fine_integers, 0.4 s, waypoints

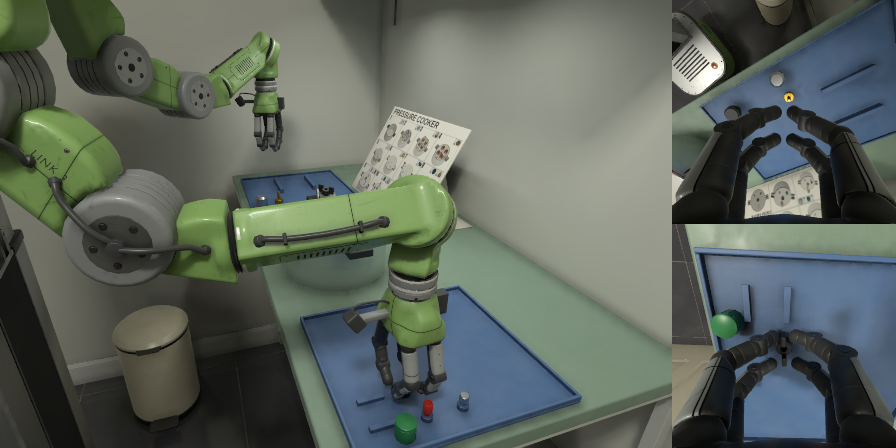R 413 -285 31, 0 0 -100, 6 100 0, 10, tips 18 -12 146, 18 14 147, -18 16 146, -18 -16 146. L 476 507 188, 0 -1 -100, 60 80 0, 5, tips 19 10 147, 18 -11 147, -18 -11 147, -18 11 146. Base. Camera 141 -639 465, 39 83 -41, 90 -43 -1
41311,-28505,3121,-995,-31387,-28,1001,1833,-1241,14646,1842,1360,14657,-1842,1618,14626,-1842,-1650,14606,47584,50712,18835,9856,29796,-89,474,1859,1017,14686,1842,-1057,14654,-1842,-1051,14668,-1842,1060,14647,0,0,0

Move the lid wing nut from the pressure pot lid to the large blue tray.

41291,-28509,3112,-989,-31404,-17,62,1933,-956,14661,1842,900,14673,-1842,987,14629,-1842,-1144,14606,47569,50706,18846,9856,29795,-98,466,1858,1013,14689,1842,-1093,14690,-1842,-1079,14705,-1842,996,14687,2,4,-2
